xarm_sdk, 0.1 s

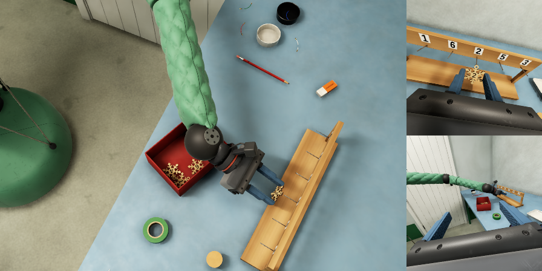R 720 -242 279, 17 98 -7, 98 -16 11, 110. L 1102 258 92, 90 8 -43, 9 -100 0, 41. Camera 1109 -34 1042, -22 31 -93, 82 57 0
right.set_servo_cartesian([720.1, -241.5, 278.8, 123.8, -82.6, 136.7])
right.set_gripper_position(850)
left.set_servo_cartesian([1102.4, 257.5, 91.8, 179.6, -64.8, 5.5])
left.set_gripper_position(315)

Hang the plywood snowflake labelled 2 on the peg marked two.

right.set_servo_cartesian([720.0, -241.5, 278.9, 124.0, -82.6, 136.5])
left.set_servo_cartesian([1106.6, 257.8, 91.8, 179.6, -64.8, 5.5])
left.set_gripper_position(287)
